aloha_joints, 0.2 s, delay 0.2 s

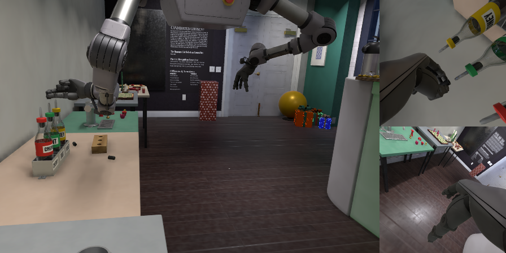R joints -44 62 132 11 -46 54, 336 -387 1040, 0 0 -100, 100 0 0, 96, tips 15 -12 123, 26 105 124, 5 106 125, -16 106 122, -40 102 103. L joints -42 22 100 -80 -73 36, 187 544 1036, -23 97 -4, -97 -23 -1, 9, tips 15 -35 123, 21 -59 125, 5 -60 125, -12 -43 56, -28 -40 51. Torso joints 631. Base. Camera -987 422 1188, 91 -35 -24, -35 -93 3
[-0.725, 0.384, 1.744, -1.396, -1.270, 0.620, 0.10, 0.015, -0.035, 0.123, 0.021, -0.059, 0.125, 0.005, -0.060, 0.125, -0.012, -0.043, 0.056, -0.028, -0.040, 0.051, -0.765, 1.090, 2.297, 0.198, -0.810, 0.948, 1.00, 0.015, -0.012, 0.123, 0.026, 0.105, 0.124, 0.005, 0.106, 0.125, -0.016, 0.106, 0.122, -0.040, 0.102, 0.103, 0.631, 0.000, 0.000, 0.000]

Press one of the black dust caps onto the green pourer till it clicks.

[-0.704, 0.373, 1.680, -1.436, -1.282, 0.645, 0.00, 0.018, -0.060, 0.112, 0.021, -0.042, 0.118, 0.005, -0.049, 0.119, -0.012, -0.043, 0.056, -0.028, -0.040, 0.051, -0.765, 1.088, 2.297, 0.197, -0.811, 0.946, 1.00, 0.015, -0.012, 0.123, 0.026, 0.105, 0.124, 0.005, 0.106, 0.125, -0.016, 0.106, 0.122, -0.040, 0.102, 0.103, 0.631, 0.000, 0.000, 0.000]
